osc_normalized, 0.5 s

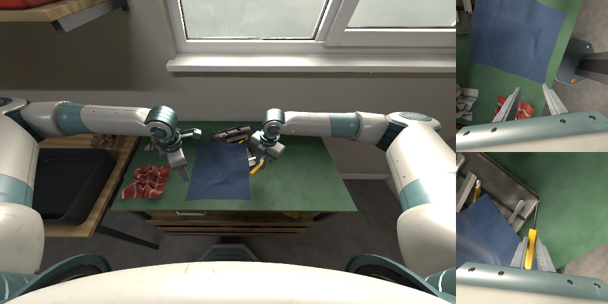R 521 -152 91, 1 0 -100, -67 -74 -1, 22. L 442 179 157, 0 1 -100, -91 -42 0, 58. Base. Head 0 52. Camera 131 0 690, 61 0 -79, 0 -100 0

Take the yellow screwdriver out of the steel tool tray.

[-0.383, -0.127, -0.149, 0.003, 0.008, 0.304, 0.75, -0.171, -0.030, -0.403, -0.004, 0.006, -0.510, 0.31, 0.000, 0.000, 0.000, 0.000, 0.000]
